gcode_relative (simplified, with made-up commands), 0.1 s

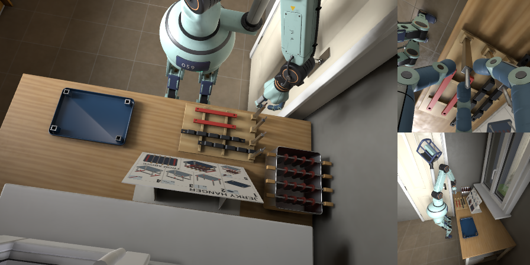R 248 305 159, -1 0 -100, 100 0 -1, 25, tips 0 -19 147, 18 11 146, -18 11 146. Base. Camera 689 14 993, -32 6 -95, -14 99 10

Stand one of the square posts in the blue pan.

G91 G1 X0.2 Y0.0 Z-10.0 A0.0 B0.0 C0.0 S15.7
M100 (thumb) 0.0 1.4 0.0
M100 (index) -0.8 -1.4 0.0
M100 (middle) 0.8 -1.4 0.0
